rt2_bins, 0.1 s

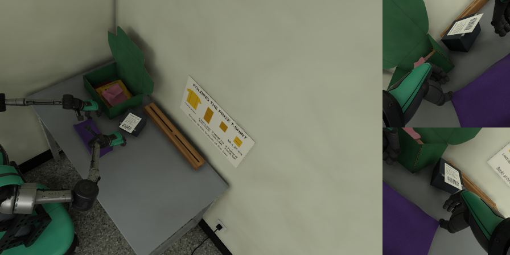R 583 -87 36, 9 2 -100, 99 9 9, 28, tips 15 26 124, 21 69 125, 4 68 125, -13 69 122, -28 71 109. L 588 125 38, 8 0 -100, -99 14 -8, 28, tips 15 -26 124, 21 -68 125, 4 -68 125, -12 -69 122, -28 -71 109. Base. Camera 131 -797 1534, 48 30 -82, 74 -65 19

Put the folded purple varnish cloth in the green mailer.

0 126 128 132 127 128 136 171 128 127 128 128 128 128 128 129 128 128 128 128 128 129 128 128 127 132 128 128 119 172 128 129 128 128 127 128 128 126 128 128 127 128 128 127 128 128 128 128
